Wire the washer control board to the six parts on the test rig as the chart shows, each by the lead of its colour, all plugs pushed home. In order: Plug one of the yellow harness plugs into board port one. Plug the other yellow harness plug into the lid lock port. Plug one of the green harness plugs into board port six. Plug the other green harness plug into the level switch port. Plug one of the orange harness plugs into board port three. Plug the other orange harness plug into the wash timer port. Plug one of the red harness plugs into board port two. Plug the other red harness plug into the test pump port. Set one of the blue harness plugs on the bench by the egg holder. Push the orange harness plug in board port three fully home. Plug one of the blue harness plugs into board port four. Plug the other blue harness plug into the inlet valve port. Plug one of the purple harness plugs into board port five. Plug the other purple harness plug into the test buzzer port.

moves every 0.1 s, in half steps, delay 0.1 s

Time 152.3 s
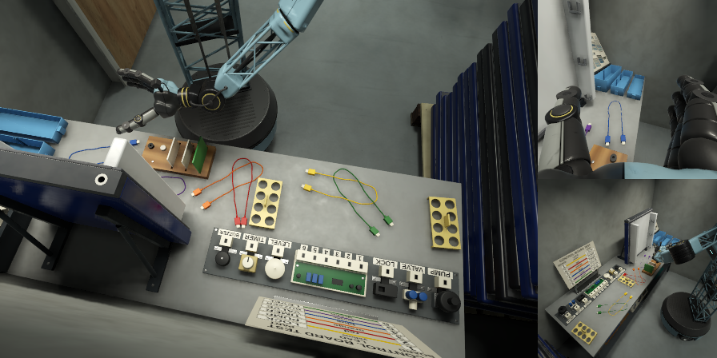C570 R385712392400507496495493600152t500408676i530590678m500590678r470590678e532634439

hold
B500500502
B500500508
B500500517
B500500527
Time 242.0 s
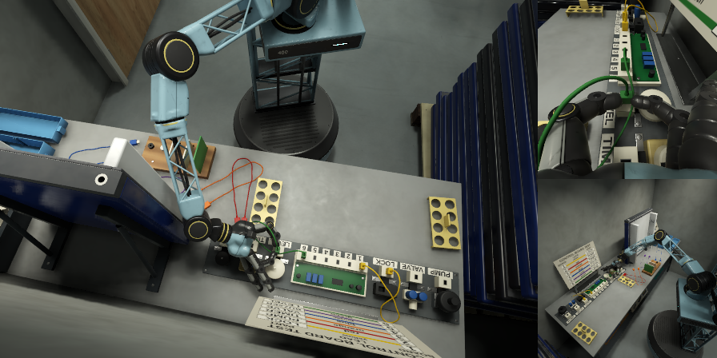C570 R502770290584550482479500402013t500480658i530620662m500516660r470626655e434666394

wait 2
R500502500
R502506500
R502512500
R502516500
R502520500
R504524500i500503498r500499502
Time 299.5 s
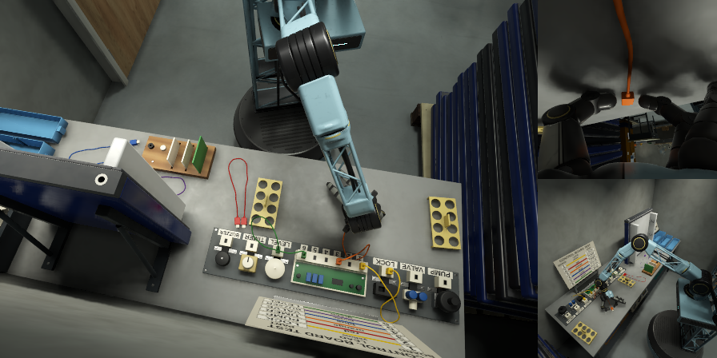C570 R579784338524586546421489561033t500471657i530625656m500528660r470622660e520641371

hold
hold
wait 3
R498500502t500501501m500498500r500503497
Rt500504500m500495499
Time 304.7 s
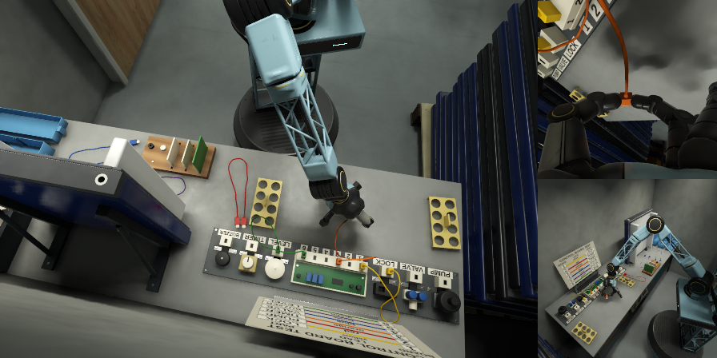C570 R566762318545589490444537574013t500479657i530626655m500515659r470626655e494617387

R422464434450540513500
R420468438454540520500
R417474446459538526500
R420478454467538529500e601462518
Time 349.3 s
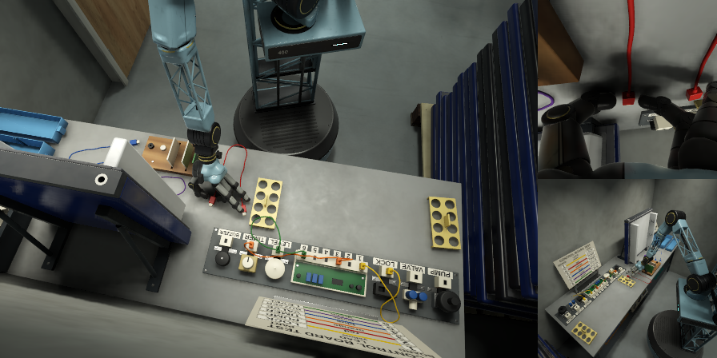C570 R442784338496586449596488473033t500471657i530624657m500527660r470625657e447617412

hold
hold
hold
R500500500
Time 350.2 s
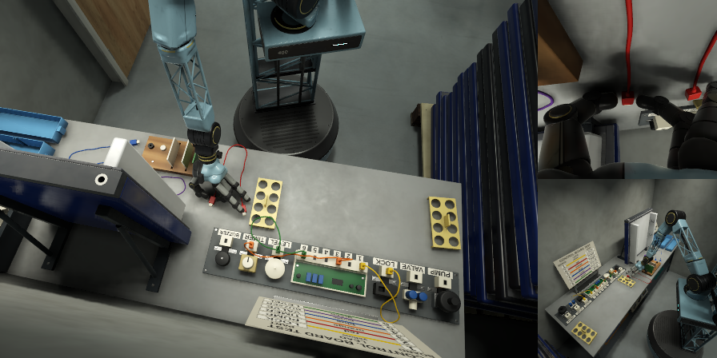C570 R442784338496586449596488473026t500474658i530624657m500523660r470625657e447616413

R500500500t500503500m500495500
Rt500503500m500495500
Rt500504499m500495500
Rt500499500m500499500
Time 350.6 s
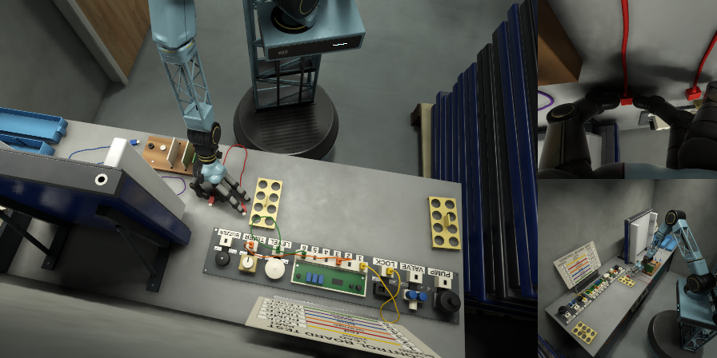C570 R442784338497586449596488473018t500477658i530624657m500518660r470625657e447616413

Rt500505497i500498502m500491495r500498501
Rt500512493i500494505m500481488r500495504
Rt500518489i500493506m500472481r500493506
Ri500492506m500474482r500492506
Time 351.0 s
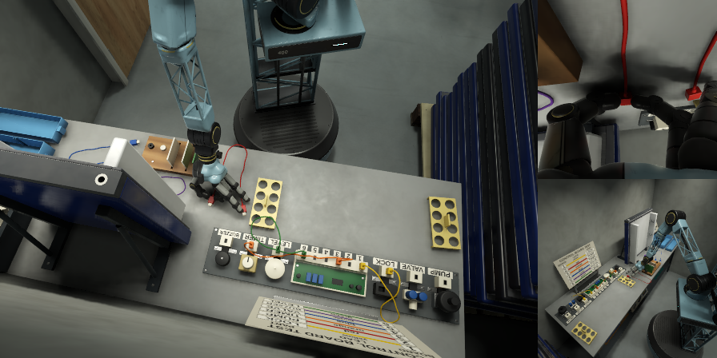C570 R442784338497586449596488473014t500478657i530621660m500515659r470621660e447616413

R500502500t500519489i500492506m500472482r500492506
Ri500492506r500492506
R500502500i500492505r500492505
Rt500519489i500492505m500471481r500492505
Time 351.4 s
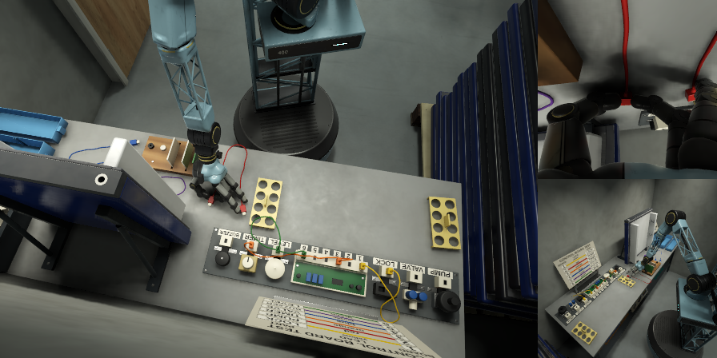C570 R442784338497586449596488473013t500479657i530613666m500515659r470612667e447616413

R500504500t500520489i500492505r500492505
Ri500492505r500492505
Ri500492505r500492504
hold
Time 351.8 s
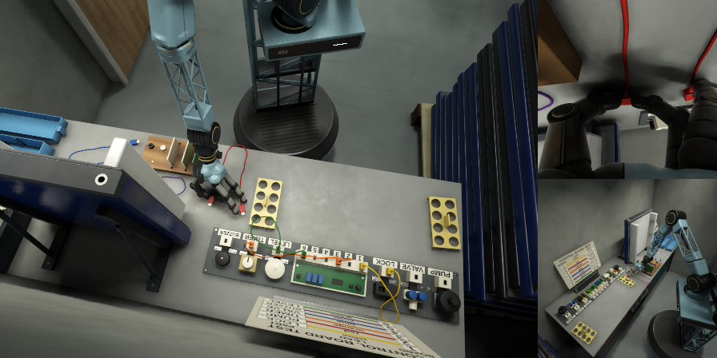C570 R442784338497586449596487473013t500479658i530610668m500515659r470602673e446617413

Ri500492505r500496502
Ri500492505r500496502
hold
hold
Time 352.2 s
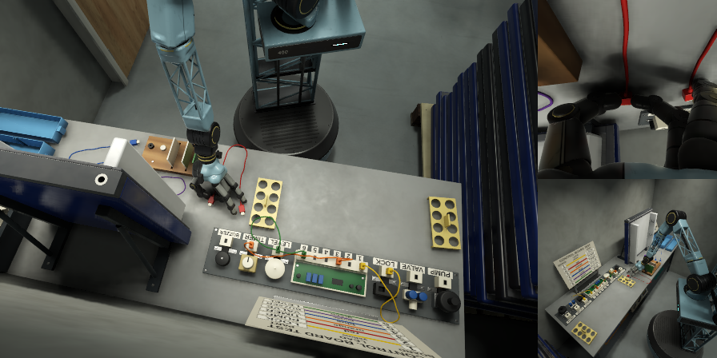C570 R442784338497586449596487473013t500479658i530610669m500515660r470596676e445617413

R500506500500500502500i500512491m500470480r500513493
Ri500516487r500518490
Ri500516487r500517490
Ri500512489r500517488
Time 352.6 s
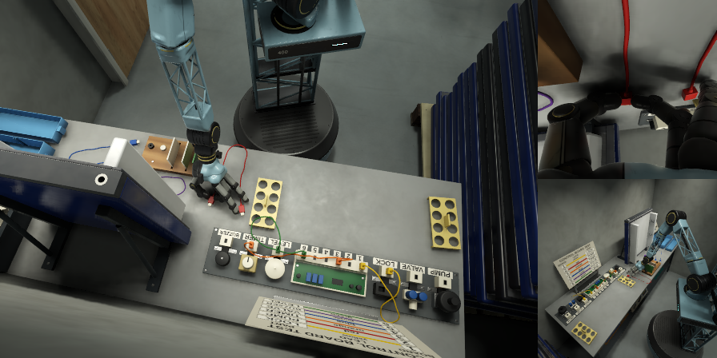C570 R442784338497586449596487473013t500479658i530621660m500515660r470608669e445617413

Ri500504496r500516488
Ri500500501
hold
hold
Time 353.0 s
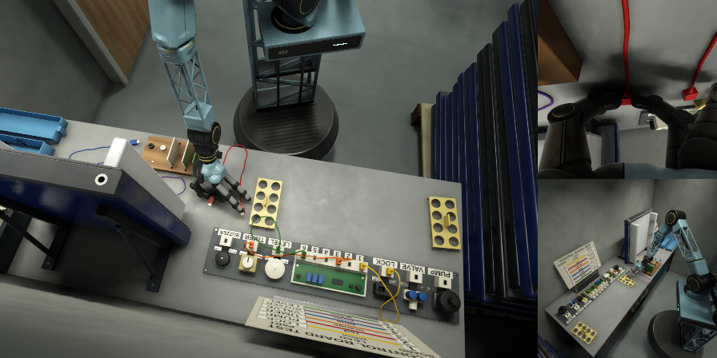C570 R442784338497586449596488473013t500479658i530628654m500515660r470625657e446617413

hold
R500500500
R500496500
R500484500
R500472500
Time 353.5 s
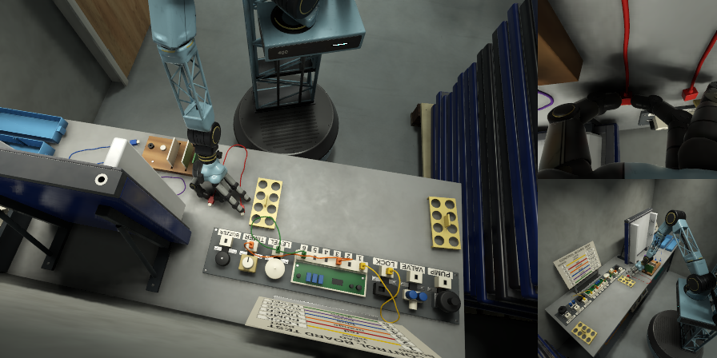C570 R442784338497586449596488473013t500479658i530625656m500515660r470625657e447616413

R502456500502504500500
R506446501504506500500
R510426499506510501500
R510412501510516499500
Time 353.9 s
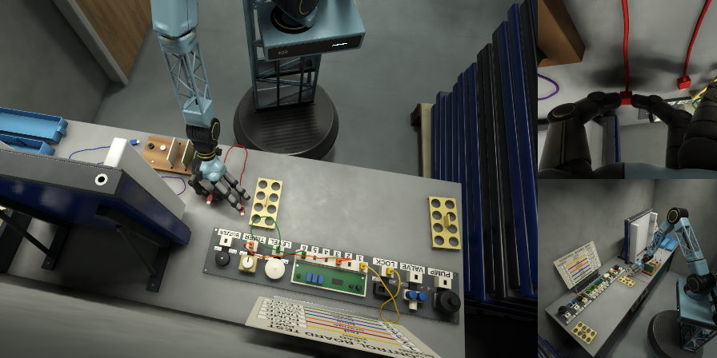C570 R443776338495586450595488471013t500479658i530625656m500515660r470625657e451610416

R514398499512520497500
R518390500515524495500
R516402500513522495500
R514418499511520495500
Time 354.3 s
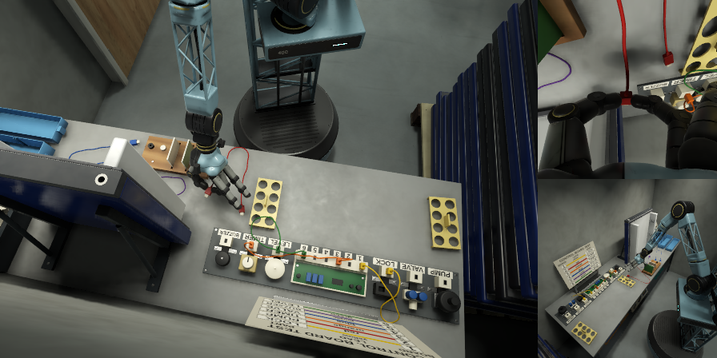C570 R445757338491590457590489458013t500479658i530625656m500515660r470625657e466595423

R512434499511518495500
R512434497510518497500
R512432497510518497500
R512430497509518495500
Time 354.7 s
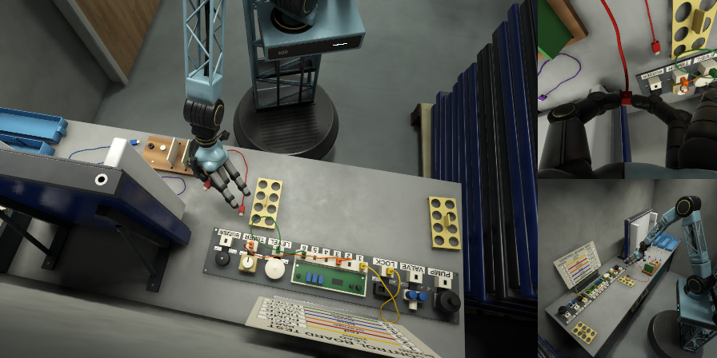C570 R448742339489593464584489446013t500479658i530625656m500515660r470625657e479586429

R510430499509518495500
R510430501509518495500e546476523
R510432499511518495500
R508432499509518493500
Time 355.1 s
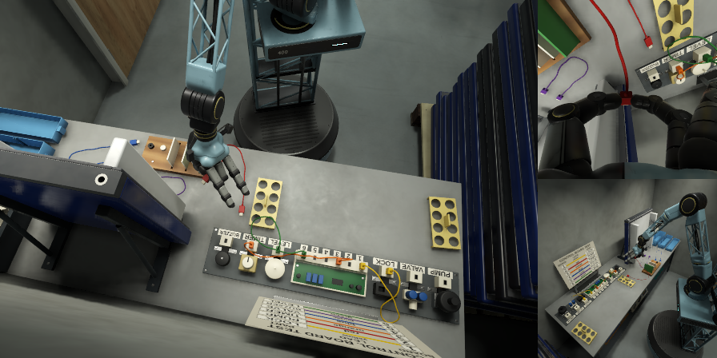C570 R450728339488595471576490435013t500479658i530625656m500515660r470625657e488580434

R506432499509518493500
R506430499509518493500
R508430499509518493500
R506432499509518493500
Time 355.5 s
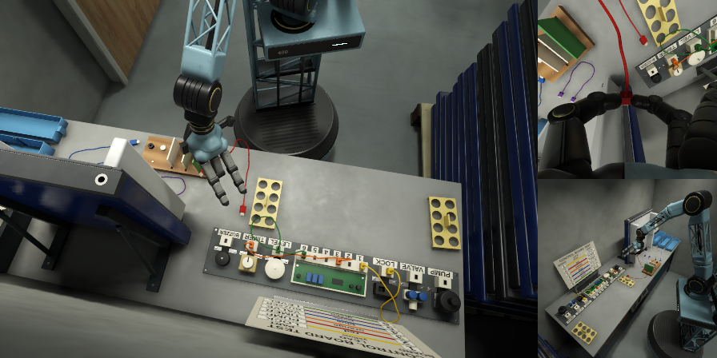C570 R452714339489597477566490426013t500479658i530625656m500515660r470625657e494577439

R502432500507518493500
R502432500507518493500
R502430498507518493500
R504430498507518491500
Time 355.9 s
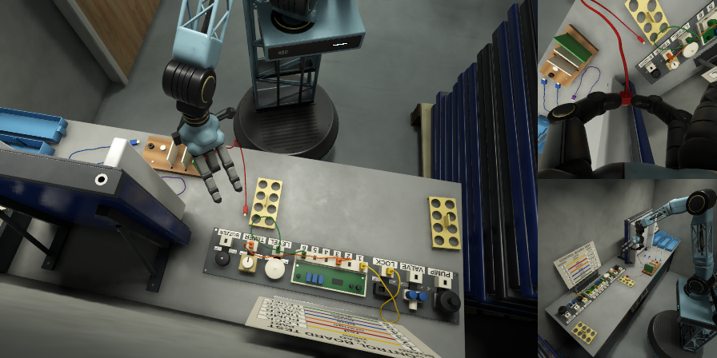C570 R453700339491598483556491418013t500479658i530625656m500515660r470625657e497575443

R504432498507518491500
R504432500507520491500
R504430500507520491500
R506432501507518491500
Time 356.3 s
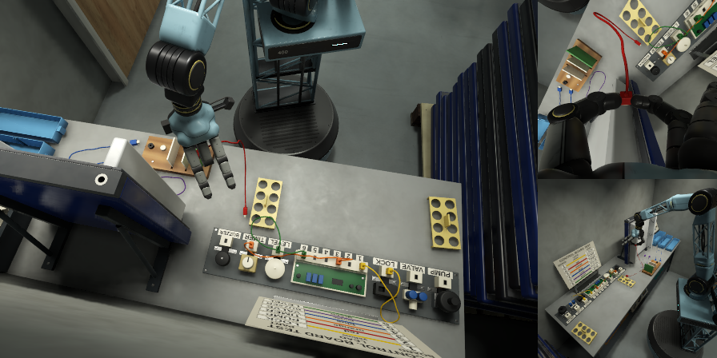C570 R454686339496599488544491411013t500479658i530625656m500515660r470625657e498573445

R506432503505518490500
R508432503505518490500
R508430501505518490500
R510430501505518490500
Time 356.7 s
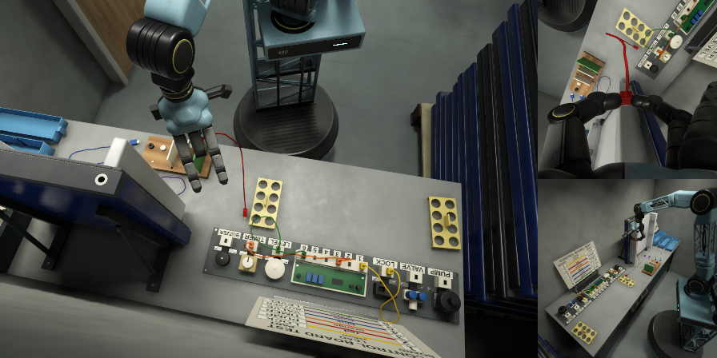C570 R455672340501600491532492405013t500479658i530625656m500515660r470625657e499573447

R512432503505518490500
R516430504503518490500
R524416504503522488500
R536404506503524486500
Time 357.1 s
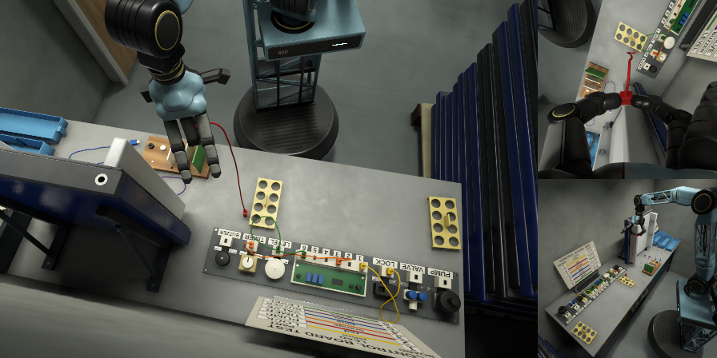C570 R458658340506600494519493402013t500479658i530625656m500515660r470625657e500572449

R550406507503524486500
R562422506503522486500
R572442503503518488500
R582460504503512492500
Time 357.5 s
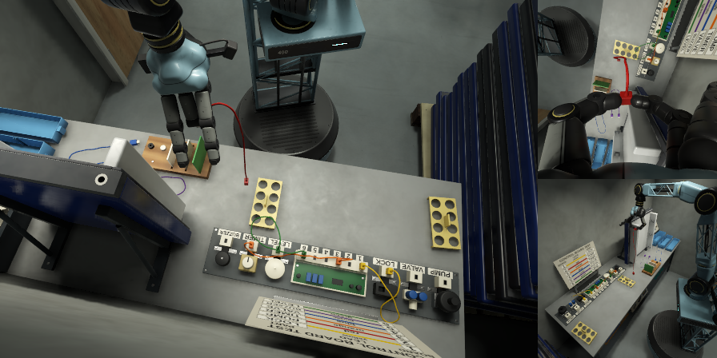C570 R467640342513599493502493400013t500479658i530625656m500515660r470625657e502571452

R592480505503508494500
R600494504
R606506506
R610512507
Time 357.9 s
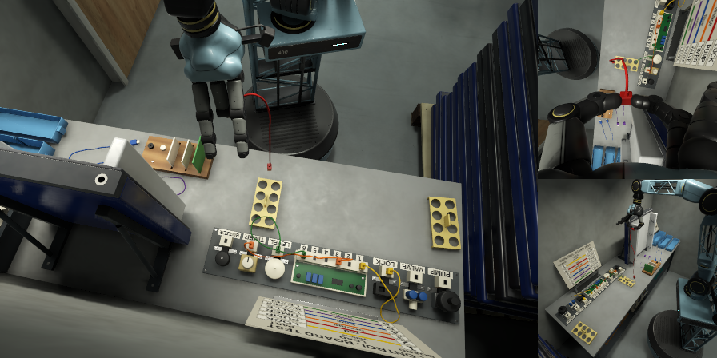C570 R485635342517598494495495400013t500479658i530625656m500515660r470625657e507569457

R615516511
R618520510
R614526509502500498500
R610532507
